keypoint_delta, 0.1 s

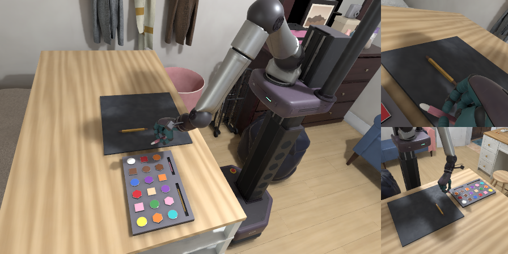R -35 651 668, -23 97 -8, -66 -10 74, 0, tips 17 35 106, 19 55 108, 7 45 64, -10 41 58, -22 41 53. Base. Camera 1591, 9 64 76, 99 -14 0

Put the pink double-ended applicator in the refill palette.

R512496482500499499488496499t500503499i501497498m500500500r500500500l501499501 B500500500
